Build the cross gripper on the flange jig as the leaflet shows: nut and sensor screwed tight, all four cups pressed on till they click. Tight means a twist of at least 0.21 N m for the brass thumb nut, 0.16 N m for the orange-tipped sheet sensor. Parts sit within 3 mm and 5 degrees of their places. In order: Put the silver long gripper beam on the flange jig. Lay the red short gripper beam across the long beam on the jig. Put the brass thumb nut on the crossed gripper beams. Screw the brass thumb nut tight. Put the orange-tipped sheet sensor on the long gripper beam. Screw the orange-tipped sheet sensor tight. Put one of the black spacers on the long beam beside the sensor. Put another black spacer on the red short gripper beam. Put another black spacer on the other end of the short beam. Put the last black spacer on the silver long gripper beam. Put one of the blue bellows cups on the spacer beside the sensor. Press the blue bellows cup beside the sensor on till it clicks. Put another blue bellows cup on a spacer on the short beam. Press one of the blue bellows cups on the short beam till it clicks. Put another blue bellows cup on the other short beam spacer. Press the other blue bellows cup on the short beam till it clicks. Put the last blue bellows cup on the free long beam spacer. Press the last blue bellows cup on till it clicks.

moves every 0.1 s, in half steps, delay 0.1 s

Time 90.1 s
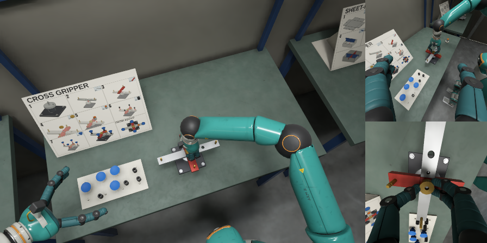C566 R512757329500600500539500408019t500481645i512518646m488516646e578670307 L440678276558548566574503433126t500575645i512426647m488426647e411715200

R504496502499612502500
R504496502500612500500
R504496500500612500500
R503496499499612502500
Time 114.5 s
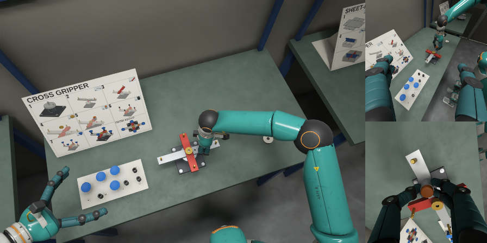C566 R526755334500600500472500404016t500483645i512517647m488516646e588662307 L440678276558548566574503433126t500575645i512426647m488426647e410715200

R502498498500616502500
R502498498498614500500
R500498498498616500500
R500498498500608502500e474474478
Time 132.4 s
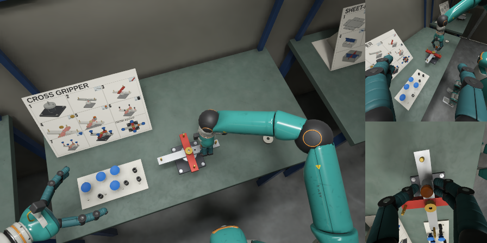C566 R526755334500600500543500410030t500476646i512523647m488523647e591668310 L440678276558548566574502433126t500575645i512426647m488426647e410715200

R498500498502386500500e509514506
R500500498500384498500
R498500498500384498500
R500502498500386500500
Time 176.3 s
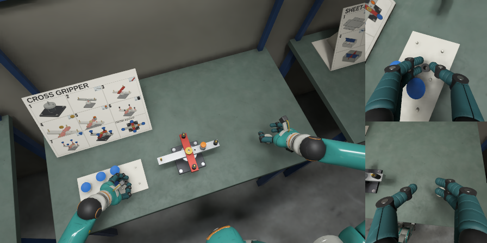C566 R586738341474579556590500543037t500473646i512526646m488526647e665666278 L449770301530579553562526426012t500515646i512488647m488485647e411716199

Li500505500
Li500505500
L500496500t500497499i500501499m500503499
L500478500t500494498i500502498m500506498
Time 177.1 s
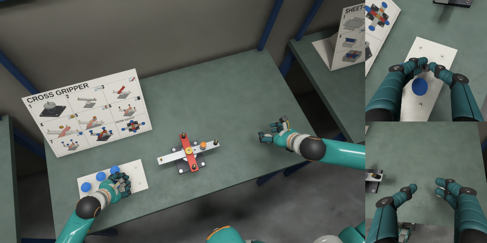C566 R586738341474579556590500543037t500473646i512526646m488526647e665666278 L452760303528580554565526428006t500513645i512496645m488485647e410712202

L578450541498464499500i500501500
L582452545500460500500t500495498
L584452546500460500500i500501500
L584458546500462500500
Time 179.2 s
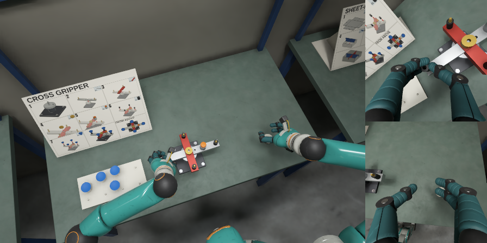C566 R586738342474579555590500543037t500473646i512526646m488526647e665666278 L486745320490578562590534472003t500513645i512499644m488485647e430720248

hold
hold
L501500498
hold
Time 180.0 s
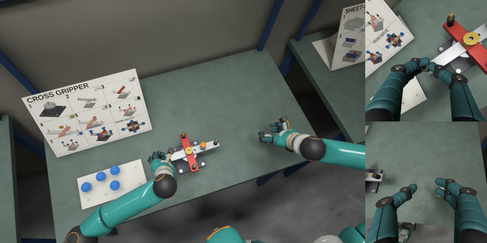C566 R586738342474579556590500543037t500473646i512526646m488526647e665666278 L486748320490578562590534472003t500513645i512499644m488485647e430722247

L502522501
L502514501
hold
hold
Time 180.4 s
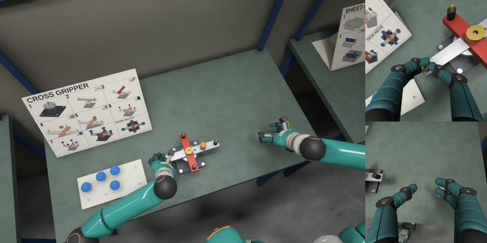C566 R586738341474579555590500543037t500473646i512526646m488526647e665666278 L486753320490578562590534472003t500512645i512499644m488485647e430724246

Lt500495498m500510496
Lt500498499m500504499
L500502500t500501500m500499500
Lt500502500i500498500m500498500
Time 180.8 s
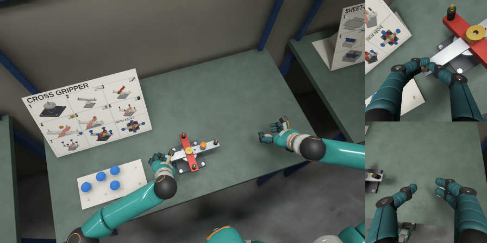C566 R586738341474579555590500543037t500473646i512526646m488526647e665666278 L486753320490578562590534472004t500512645i512499644m488484648e430724246

Lt500504500i500496500m500498499
Lt500505500i500495500m500497499
Lt500508500i500485501m500493499
Lt500506500i500485502m500495500
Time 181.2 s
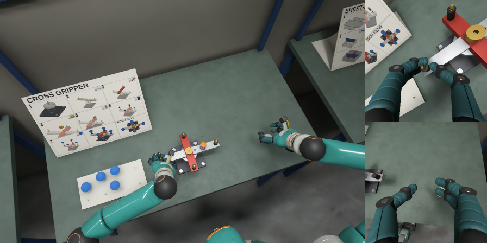C566 R586738342474579555590500543037t500473646i512526646m488526647e665666278 L486753320490578562590534472014t500518645i512494644m488480647e430724246

Li500487502m500499500
hold
Li500496501
hold
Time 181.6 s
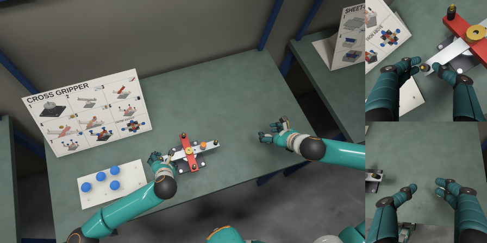C566 R586738342474579555590500543037t500473646i512526646m488526647e665666278 L486753320490578562590534472024t500521645i512481646m488479647e430724246

hold
L500478500t500509500i500493500m500494499
L496458498500498500500t500515500i500489500m500490500
L476460490501492498500t500511500
L450476479504484497500t500505500m500494500
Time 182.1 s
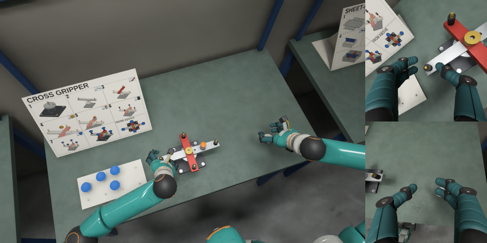C566 R586738342474579555590500543037t500473646i512526646m488526647e665666278 L484747320489578562591533475043t500532645i512472646m488472647e428720246

L429498472505476494500e464506447
L415518473506472492500t500499500
L410534478506470492500
L412536479506470492500
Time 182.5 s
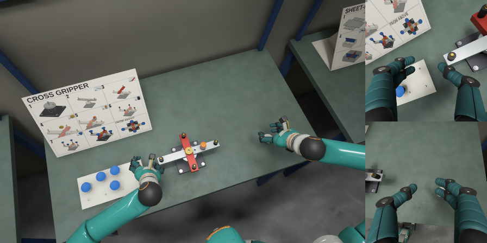C566 R586738341474579555590500543037t500473646i512526646m488526647e665666278 L469748314482576562595529492046t500533645i512469646m488469647e422722237

L413538468506470492500
L415534456508470493500
L422532446507472495500
L430532443505474494500
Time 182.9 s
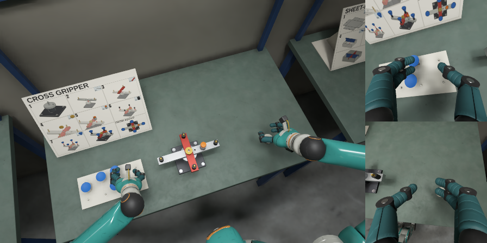C566 R586738342474579555590500543037t500473646i512526646m488526647e665666278 L449756307472574561596523515046t500532645i512469646m488469647e415723219

L446524461505480496500
L464516479502486496500
L480510490501492498500
hold
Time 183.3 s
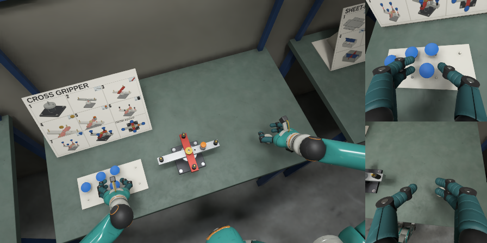C566 R586738342474579555590500543037t500473646i512526646m488526647e665666278 L439761299467574559594519529046t500532645i512469646m488469647e412720205

hold
hold
L500500500
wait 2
L500514500
L502530501
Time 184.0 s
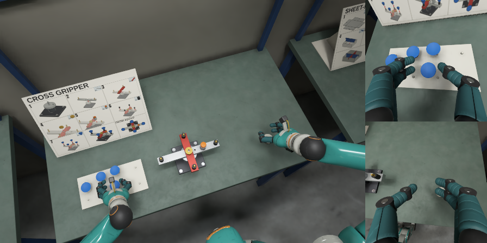C566 R586738342474579556590500543037t500473646i512526646m488526647e665666278 L438762299466573559594519529046t500532645i512469646m488469647e412721205

L503540499
L501538498
L500524500
hold
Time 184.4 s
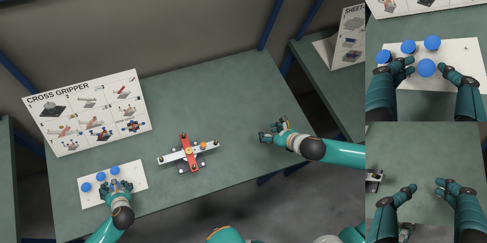C566 R586738342474579555590500543037t500473646i512526646m488526647e665666278 L439769299466574559594519529046t500532645i512469646m488469647e413725204

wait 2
L500502500t500492500i500508500m500505500
Lt500490500i500510500
L500502500t500495500i500505500m500505500
L500502500t500495500i500505500m500505500
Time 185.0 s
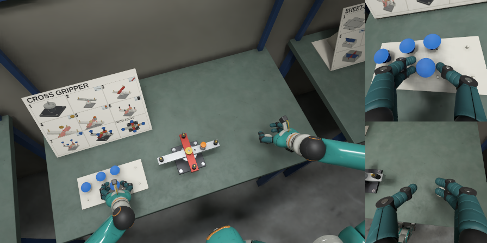C566 R586738342474579555590500543037t500473646i512526646m488526647e665666278 L439770299466573559594519529034t500525645i512476647m488473646e413725204

Lm500505500
Lt500499500i500501500m500501500
Lt500496499i500503499m500503499
Lt500492498i500506499m500505499
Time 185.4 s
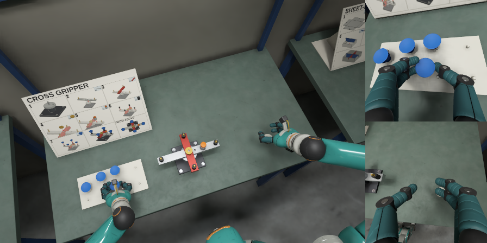C566 R586738342474579555590500543037t500473646i512526646m488526647e665666278 L439770299466573559594519529028t500523645i512478647m488477647e413725204

L500496500t500491497i500507498m500506498
L504476502t500494498i500504499m500505499
L511454508500502500500t500496499
L532448537500510500500t500498500i500500501m500504500
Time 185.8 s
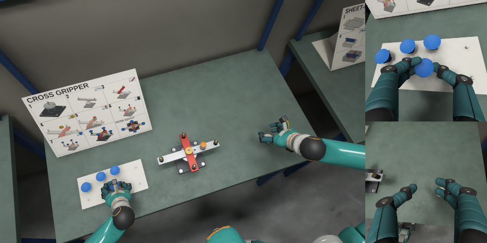C566 R586738341474579555590500543037t500473646i512526646m488526647e665666278 L439766299467573559594519529022t500519644i512483645m488477646e413723206

L555452567500518500500t500499500i500499500
L578454568498522499500i500499501m500503500
L590454552498524499500t500500501m500502499
L598454537501524498500i500499500
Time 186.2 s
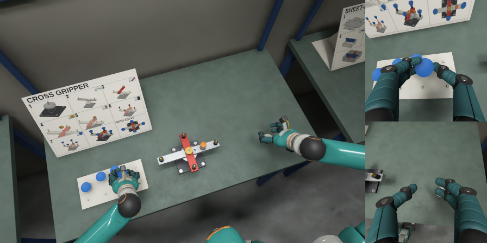C566 R586738342474579555590499543037t500473646i512526646m488526647e665666278 L450757310474574562596519518022t500520645i512483646m488477647e416725219

L601454530503524499500i500499500
L602456524500524500500t500500499
L601458519500524500500t500500499i500499500m500501500
L601468514500524500500
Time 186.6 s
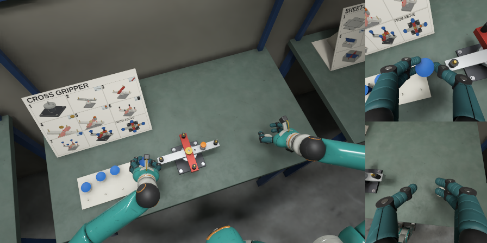C566 R586738342474579555590499543037t500473646i512526646m488526647e665666278 L476746318487574566598519498024t500521646i512482646m488478646e425724240

L604480513500524500500i500499500
L602492524501524498500
L600500534501524498500e559510560
L600496541500524500500e564506558
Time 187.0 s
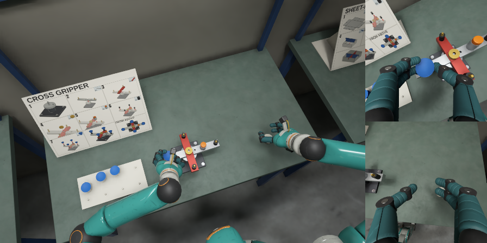C566 R586738341474579556590499543037t500473646i512526646m488526647e665666278 L496742321498573568597519483025t500521645i512481646m488478646e433724251

L600490541500524500500t500499500
L601488539501524498500
L601496539501524498500
L599496540500522500500
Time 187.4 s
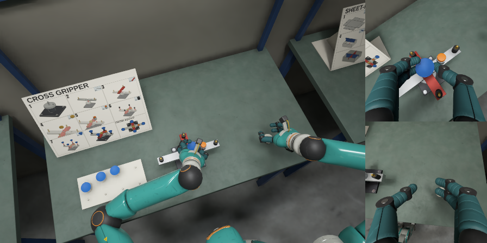C566 R586738342474579555590500543037t500473646i512526646m488526647e665666278 L518741330510574567592519465025t500521645i512481646m488478647e448723263

L592498536500520500500
L566510525501516498500
L537520515501510498500
L515518506
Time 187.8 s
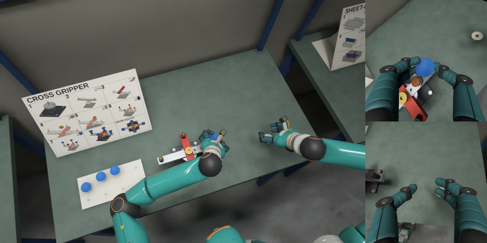C566 R586738342474579555590500543037t500473646i512526646m488526647e665666278 L539742338520574564585519451025t500521645i512481646m488478647e462721271

hold
hold
hold
hold
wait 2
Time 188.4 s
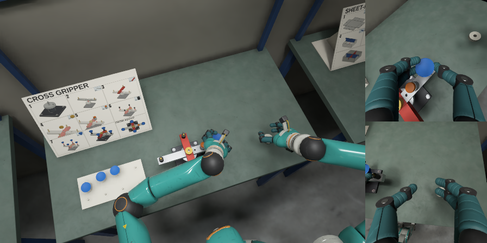C566 R586738342474579555590500543037t500473646i512526646m488526647e665666278 L540743338521574564585519451025t500521645i512481646m488478647e462722271

L499506497514500498500e492522489
L500512496526500498500
L500510496519500499500
L501504498
